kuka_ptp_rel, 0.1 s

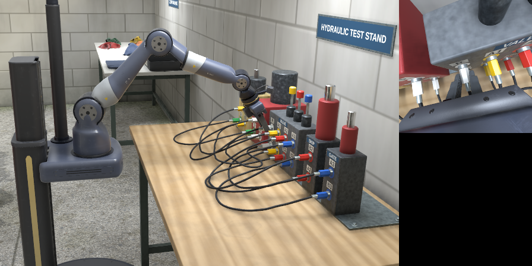R joints 10 51 58 8 42 -16, 735 -97 141, 50 1 -87, 1 -100 0, 20. Torso joints 515. Base. Camera 43 -1804 694, 23 92 -30, 97 -23 2

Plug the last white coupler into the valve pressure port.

PTP_REL {A1 -0.04, A2 0.09, A3 -0.25, A4 -0.23, A5 0.35, A6 0.31}
GRIP(36.2)
SET_base({forward -0.5, left 0.0, turn_left -0.02})
